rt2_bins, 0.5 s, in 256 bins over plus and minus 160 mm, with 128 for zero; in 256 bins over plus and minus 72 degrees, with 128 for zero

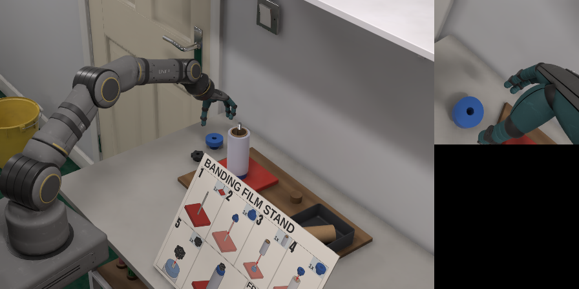R 698 55 957, 0 1 -100, 96 -27 0, 70, tips 13 -2 105, 18 81 106, 3 81 105. Camera -574 -1113 2050, 61 56 -57, 68 -73 2

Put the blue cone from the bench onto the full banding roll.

0 131 133 106 128 128 132 32 128 128 128 128 128 128 128 128 128
